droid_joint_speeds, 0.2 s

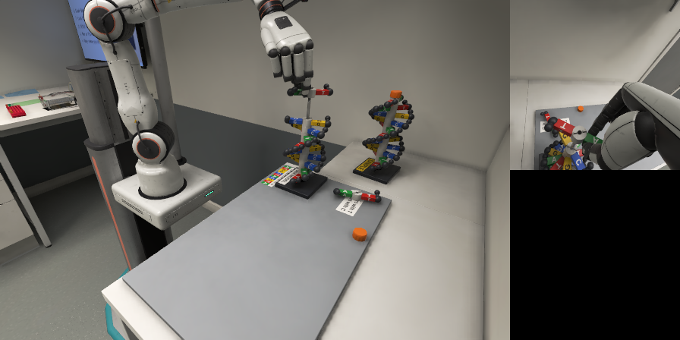R joints -39 -14 98 -61 92 57, 487 208 1221, 13 19 -97, 78 -62 -2, 4, tips 22 48 176, 23 81 178, 9 64 89, -15 61 80, -31 59 72. Torso joints 446. Base. Camera 819 -453 1373, -52 70 -48, 80 59 -1

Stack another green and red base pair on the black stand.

[0.01, -0.01, 0.09, 0.03, -0.08, 0.06, 1.00, 0.000, 0.000, 0.000, 0.000, 0.000, 0.000, 0.000, 0.000, 0.000, 0.000, 0.000, 0.000, 0.000, 0.000, 0.000, 0.000, 0.000, 0.000, 0.00]
